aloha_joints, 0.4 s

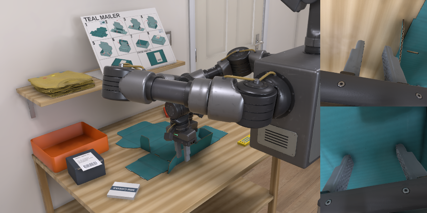R joints 86 -9 -114 56 -62 12 64, 571 36 16, -1 12 -99, -100 -8 0, 70. L joints 96 32 -109 127 -69 -6 97, 408 191 89, 1 -8 -100, 100 8 0, 30. Torso joints 729. Camera -368 898 714, 73 -57 -37, -63 -77 -6
[1.678, 0.563, -1.910, 2.221, -1.211, -0.106, 1.700, 0.28, 1.503, -0.154, -1.986, 0.983, -1.086, 0.217, 1.125, 0.64, 0.729]

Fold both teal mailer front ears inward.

[1.583, 0.482, -1.998, 2.175, -1.211, -0.217, 1.730, 0.28, 1.487, -0.160, -1.990, 0.961, -1.078, 0.215, 1.111, 0.64, 0.729]
